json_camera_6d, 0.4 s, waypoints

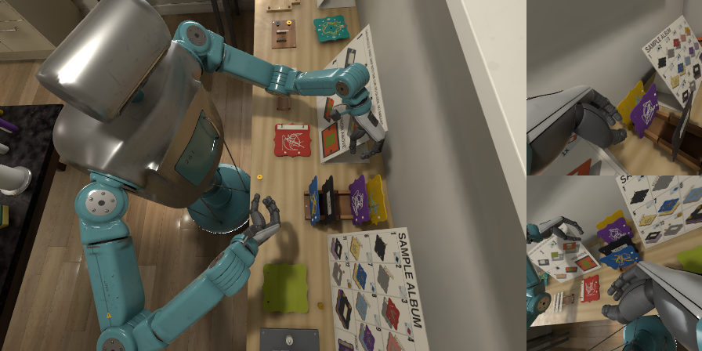R -1 66 639, -11 -78 61, 77 32 55, 20, tips 15 30 124, 21 65 125, 4 65 125. L 295 -70 722, -7 60 80, -89 -40 22, 17, tips 15 -30 124, 21 -62 125, 4 -63 125. Base. Camera 1718, -6 -32 -95
{"right": {"position": [-0.001, 0.066, 0.639], "rotation": [0.622, -0.535, -0.572, 0.775, 0.316, 0.548], "gripper": 0.020, "thumb": [0.015, 0.030, 0.124], "index": [0.021, 0.065, 0.125], "middle": [0.004, 0.065, 0.125]}, "left": {"position": [0.295, -0.070, 0.722], "rotation": [-0.452, 0.693, -0.562, -0.889, -0.399, 0.222], "gripper": 0.017, "thumb": [0.015, -0.030, 0.124], "index": [0.021, -0.062, 0.125], "middle": [0.004, -0.063, 0.125]}, "base": [0.000, 0.000, 0.000]}

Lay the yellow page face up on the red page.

{"right": {"position": [-0.004, 0.073, 0.631], "rotation": [0.587, -0.559, -0.586, 0.799, 0.285, 0.529], "gripper": 0.020, "thumb": [0.015, 0.030, 0.124], "index": [0.021, 0.065, 0.125], "middle": [0.004, 0.065, 0.125]}, "left": {"position": [0.358, -0.002, 0.691], "rotation": [-0.072, 0.737, -0.672, -0.997, -0.049, 0.053], "gripper": 0.006, "thumb": [0.016, -0.038, 0.122], "index": [0.021, -0.058, 0.124], "middle": [0.004, -0.060, 0.124]}, "base": [0.000, 0.000, 0.000]}
